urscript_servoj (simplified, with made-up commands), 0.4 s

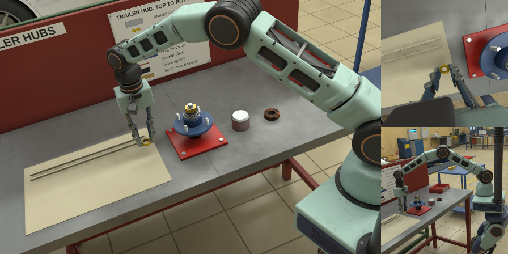R joints -27 51 -5 67 5 62 36, 605 255 922, 1 1 -100, -26 -97 -1, 28. Torso joints 358. Base. Camera -215 567 1619, 68 -39 -62, -59 -80 -13
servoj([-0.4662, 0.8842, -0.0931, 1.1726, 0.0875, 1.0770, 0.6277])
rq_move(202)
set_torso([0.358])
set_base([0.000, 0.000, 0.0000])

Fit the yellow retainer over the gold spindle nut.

servoj([-0.4325, 0.7379, -0.1000, 1.1888, 0.0776, 1.2118, 0.5930])
rq_move(255)
set_base([0.000, 0.000, -0.0001])
